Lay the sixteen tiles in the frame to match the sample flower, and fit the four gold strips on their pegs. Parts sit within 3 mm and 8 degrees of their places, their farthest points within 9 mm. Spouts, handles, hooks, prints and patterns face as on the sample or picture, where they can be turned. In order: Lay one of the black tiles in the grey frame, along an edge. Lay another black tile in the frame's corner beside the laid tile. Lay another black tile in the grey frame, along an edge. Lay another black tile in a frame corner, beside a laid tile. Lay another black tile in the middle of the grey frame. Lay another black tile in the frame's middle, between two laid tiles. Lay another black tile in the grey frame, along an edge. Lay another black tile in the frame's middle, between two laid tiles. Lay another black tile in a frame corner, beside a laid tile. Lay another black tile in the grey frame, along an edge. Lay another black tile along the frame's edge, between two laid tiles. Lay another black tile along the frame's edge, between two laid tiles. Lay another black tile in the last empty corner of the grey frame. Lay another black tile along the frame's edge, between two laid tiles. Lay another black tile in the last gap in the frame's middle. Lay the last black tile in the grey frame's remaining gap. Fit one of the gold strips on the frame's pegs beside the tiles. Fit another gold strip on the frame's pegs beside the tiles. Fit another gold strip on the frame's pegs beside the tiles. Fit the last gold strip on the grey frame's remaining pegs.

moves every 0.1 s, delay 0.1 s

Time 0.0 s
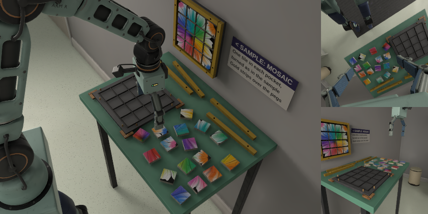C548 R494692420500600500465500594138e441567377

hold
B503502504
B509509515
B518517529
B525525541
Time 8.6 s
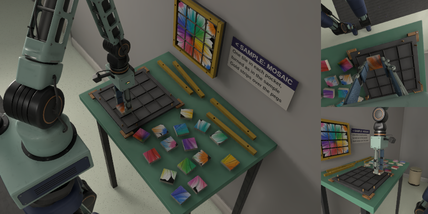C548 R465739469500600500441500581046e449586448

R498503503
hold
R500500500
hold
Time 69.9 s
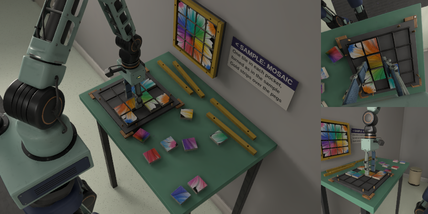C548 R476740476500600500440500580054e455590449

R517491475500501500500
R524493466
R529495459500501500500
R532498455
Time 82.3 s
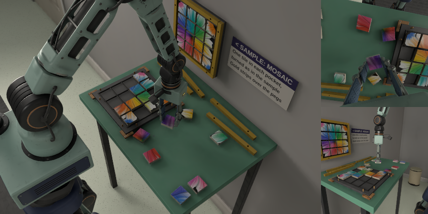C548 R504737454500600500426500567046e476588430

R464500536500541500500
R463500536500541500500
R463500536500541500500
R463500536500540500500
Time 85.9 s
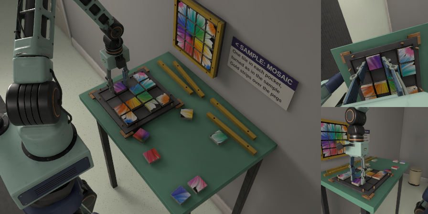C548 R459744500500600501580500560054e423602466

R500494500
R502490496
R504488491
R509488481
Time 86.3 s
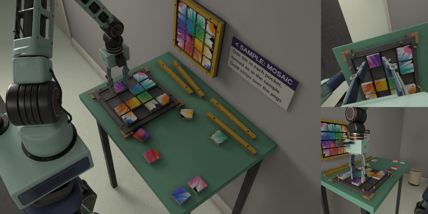C548 R460741498500600501580500560054e423598464

R516491470
R522493459499499500500
R525495450499498500500
R527498446
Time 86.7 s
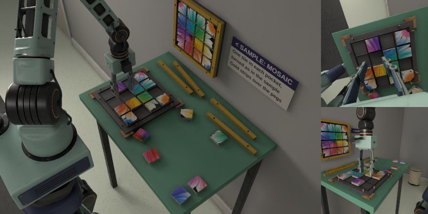C548 R470737478500600500579500561054e432591457

R528500444500499500500
R528500444
R528500443499498500500
R528500444
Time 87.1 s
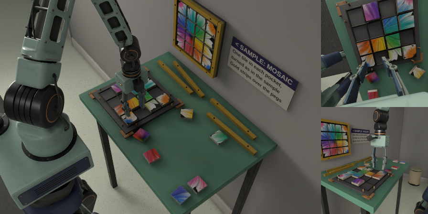C548 R480737456500600501578500562054e451585446

R528500445499499500500
R528500444499499500500
R528500444500498500500
R528500444
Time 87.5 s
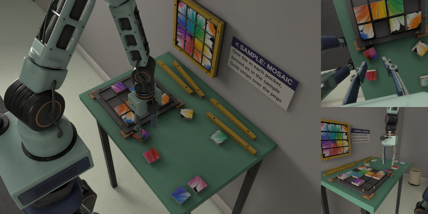C548 R492737432500600500577500564054e468583430

R528501443499499500500
R528501444
R529500444499499499500
R529500444500499499500
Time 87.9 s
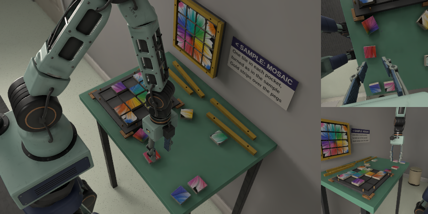C548 R506737404500600500575500566054e480583412

R528501445500499500500
R525503449499499500500
R521505458499499500500
R515508471499499499500
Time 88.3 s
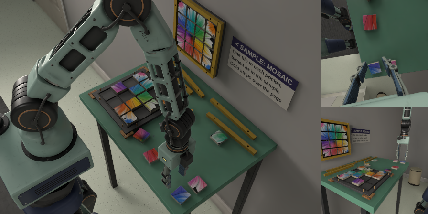C548 R515739385500600500574500567054e487586399

R509511482
R505509492
R502504498
hold
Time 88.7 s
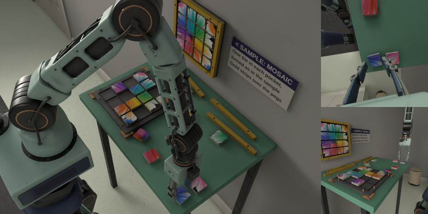C548 R518742380500600500574500567054e490590395

R500500500500500500500
hold
hold
hold
R500507500
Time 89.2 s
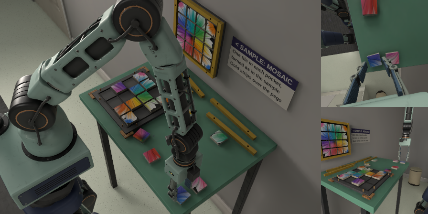C548 R518742380500600500574500567054e491590395

R500513500
R501513500
R501508500
hold
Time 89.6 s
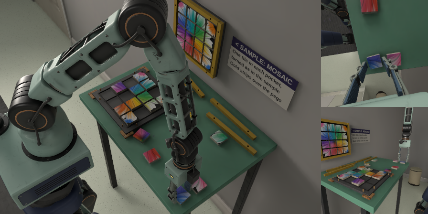C548 R518747380500600500574500567054e494593393

R500501500
hold
hold
R500500500500499500460
R500500500500499500460
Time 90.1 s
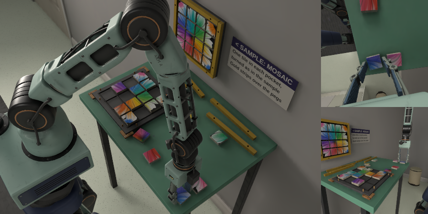C548 R518747380500600500574500567054e494593393

R500500500500500500460
R500500500500500500490
R500500500500500500490
R500500500500500500490
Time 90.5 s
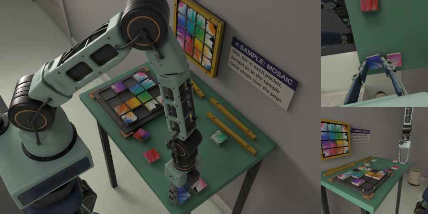C548 R518747380500600500573500568046e494593393

R500497500
R500492500
R499486503500499500500
R496483509500497500500
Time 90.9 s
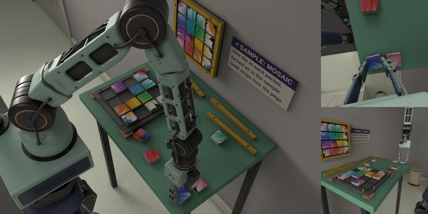C548 R518745380500600500573500568046e492591394

R492482518500494500500
R488485529500491500500
R485489540500487500500
R482494549500484500500
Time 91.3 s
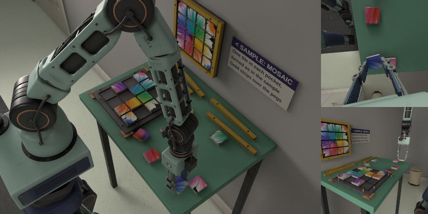C548 R514738390501600500566500575046e485585402

R479497554500482501500
R478499554500482501500
R479499554500482500500
R479500553501482500500
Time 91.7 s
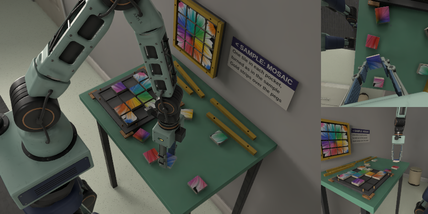C548 R505737413501600499543501590046e477583417

R479500554501482500500
R480500555501482500500
R479499555500482501500
R479499554500483501500
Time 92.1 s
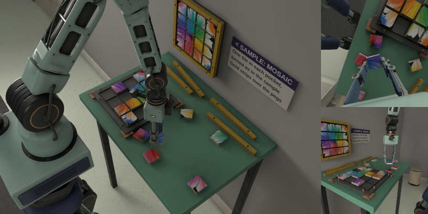C548 R495737440500600499514501599046e468584432

R479500554501482500500
R479500554501482500500
R479500554501482500500
R479499555501482500500e475508525
